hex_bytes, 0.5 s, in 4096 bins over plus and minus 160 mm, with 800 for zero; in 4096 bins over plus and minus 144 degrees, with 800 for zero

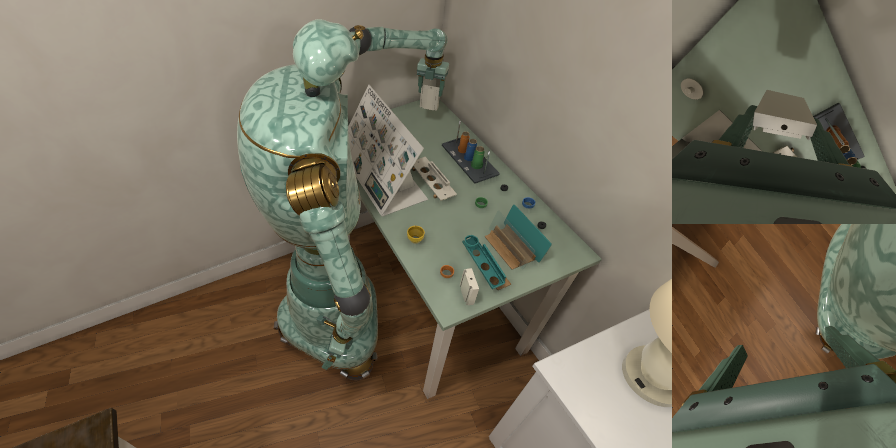R -140 1447 626, -41 91 -5, 22 15 97, 110. L 297 1005 1506, 0 100 1, 90 0 -43, 72. Base. Camera 1956, -6 77 64, 100 8 0

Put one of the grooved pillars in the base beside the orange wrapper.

800800800800800800000609C9760B7FE7FD66371C800800800
